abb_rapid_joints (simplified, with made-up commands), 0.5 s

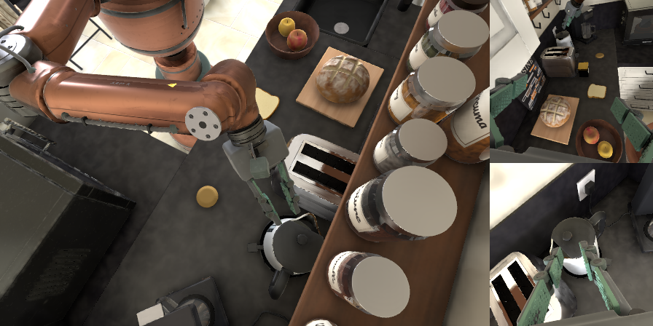R joints 75 95 -66 81 -110 68 53, 634 -668 308, 49 -47 -74, -69 -72 0, 32. L joints 63 39 -3 106 102 -91 140, 576 60 474, 8 -88 -48, -90 14 -41, 138. Torso joints 452. Camera 608 -751 838, -13 28 -95, 96 26 -6
T_ROB_R: MoveAbsJ [74.6,95.5,-65.8,80.8,-109.8,67.8,52.9], v10, fine, tool0;
T_ROB_R: g_MoveTo 32.2;
T_ROB_L: MoveAbsJ [63.5,38.8,-2.8,105.6,102.5,-91.5,140.0], v10, fine, tool0;
T_ROB_L: g_MoveTo 138.0;
Set_torso [452.2];

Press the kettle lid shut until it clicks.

T_ROB_R: MoveAbsJ [78.8,99.1,-62.4,87.2,-108.6,76.6,53.4], v150, fine, tool0;
T_ROB_R: g_MoveTo 80.5;
T_ROB_L: MoveAbsJ [63.5,38.8,-2.8,105.6,102.4,-91.4,140.0], v10, fine, tool0;
